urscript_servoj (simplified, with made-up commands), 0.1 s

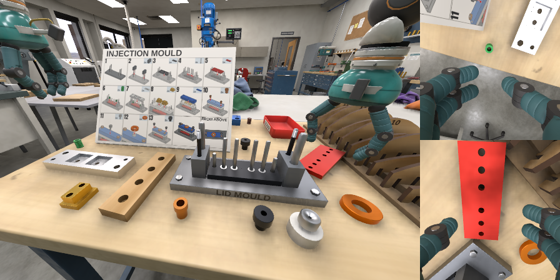R joints 78 57 -67 91 -94 87 1, 505 -223 917, 1 1 -100, -67 -75 -1, 70, tips 0 -44 145, 12 43 147, -12 43 147. L joints 76 78 -58 76 -87 96 -151, 501 460 1015, 0 1 -100, -97 -24 0, 24, tips 0 21 146, 12 -20 147, -12 -20 147. Torso joints 484. Base. Head 8 28. Camera 199 13 1068, 87 12 -47, 14 -99 0
right: servoj([1.3536, 0.9972, -1.1635, 1.5799, -1.6424, 1.5116, 0.0154])
right: rq_move(114)
right: set_thumb([0.000, -0.044, 0.145])
right: set_index([0.012, 0.043, 0.147])
right: set_middle([-0.012, 0.043, 0.147])
left: servoj([1.3193, 1.3681, -1.0100, 1.3186, -1.5181, 1.6679, -2.6411])
left: rq_move(206)
left: set_thumb([0.000, 0.021, 0.146])
left: set_index([0.012, -0.020, 0.147])
left: set_middle([-0.012, -0.020, 0.147])
set_torso([0.484])
set_base([0.000, 0.000, 0.0000])
set_head([0.1413, 0.4876])

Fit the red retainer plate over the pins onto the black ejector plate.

right: servoj([1.3639, 0.9715, -1.1647, 1.5239, -1.6441, 1.5148, 0.0294])
left: set_thumb([0.000, 0.022, 0.146])
left: set_index([0.012, -0.021, 0.147])
